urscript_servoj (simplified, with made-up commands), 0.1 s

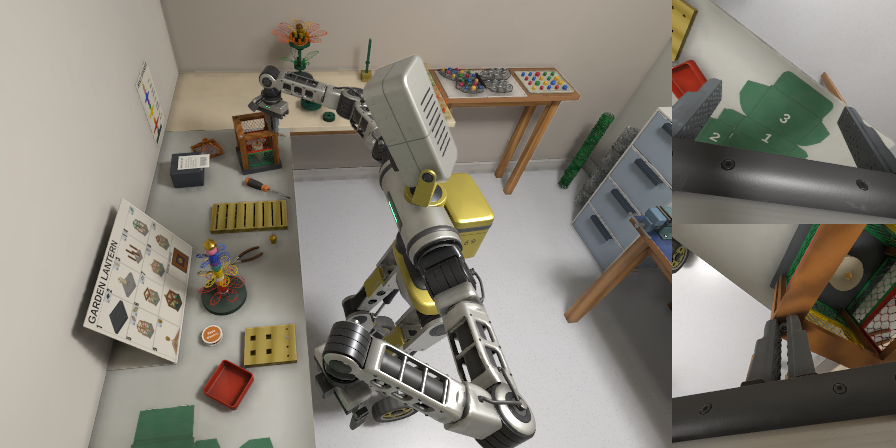R joints 46 81 -33 62 78 -99 108, 355 -645 988, 0 0 -100, 75 -66 0, 8. L joints 147 80 -119 109 -72 112 -131, 334 396 1140, 0 0 -100, -33 94 0, 110. Torso joints 427. Base. Camera 431 640 1925, -17 -63 -76, -98 20 5
right: servoj([0.8075, 1.4166, -0.5710, 1.0828, 1.3592, -1.7354, 1.8883])
right: rq_move(237)
left: servoj([2.5577, 1.3969, -2.0746, 1.9012, -1.2589, 1.9578, -2.2777])
left: rq_move(0)
set_torso([0.427])
set_base([0.000, 0.000, 0.0000])

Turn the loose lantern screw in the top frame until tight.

right: servoj([0.7864, 1.4185, -0.5495, 1.0884, 1.3585, -1.7282, 2.2826])
right: rq_move(240)
set_base([0.000, 0.000, -0.0001])
